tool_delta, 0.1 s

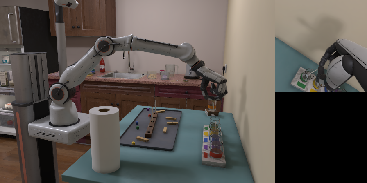R 396 312 1145, 7 100 -2, 96 -7 -29, 0, tips 25 57 154, 28 75 156, 9 64 89, -14 60 79, -31 59 73. Base. Camera 486, 0 22 98, 100 0 0

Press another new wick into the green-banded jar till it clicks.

R498508533498500500500t502510495i501490495m500500500r500500499l501499501 B500500500
